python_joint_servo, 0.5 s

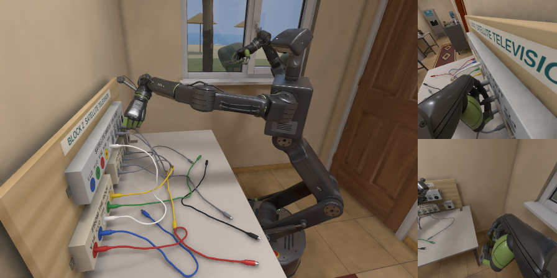R joints 119 80 -60 123 -67 88 -108, 320 -234 407, 4 57 -82, 100 -8 -1, 10, tips 17 29 106, 17 64 108, 6 43 74, -10 40 66, -22 39 60. L joints 101 32 -101 50 57 -102 138, 639 437 203, 38 21 -90, 46 -89 -1, 0, tips 17 -36 106, 18 -57 108, 7 -45 62, -10 -43 55, -22 -42 50. Torso joints 374. Base. Camera 56 1074 574, 28 -85 -45, -94 -33 3
right.servo_j([2.075, 1.393, -1.049, 2.152, -1.163, 1.527, -1.888])
right.gripper.move(0.010)
right.move_thumb(0.017, 0.029, 0.106)
right.move_index(0.017, 0.064, 0.108)
right.move_middle(0.006, 0.043, 0.074)
right.move_ring(-0.010, 0.040, 0.066)
right.move_little(-0.022, 0.039, 0.060)
left.servo_j([1.755, 0.551, -1.759, 0.872, 0.990, -1.786, 2.413])
left.gripper.move(0.000)
left.move_thumb(0.017, -0.036, 0.106)
left.move_index(0.018, -0.057, 0.108)
left.move_middle(0.007, -0.045, 0.062)
left.move_ring(-0.010, -0.043, 0.055)
left.move_little(-0.022, -0.042, 0.050)
torso.move(0.374)
base.move(0.000, 0.000, 0.000)

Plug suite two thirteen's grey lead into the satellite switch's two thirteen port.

right.servo_j([2.077, 1.395, -1.047, 2.154, -1.162, 1.528, -1.887])
right.move_middle(0.006, 0.044, 0.074)
left.servo_j([1.763, 0.580, -1.752, 0.944, 0.990, -1.814, 2.448])
left.move_thumb(0.021, -0.053, 0.096)
left.move_index(0.022, -0.040, 0.096)
left.move_little(-0.021, -0.041, 0.051)
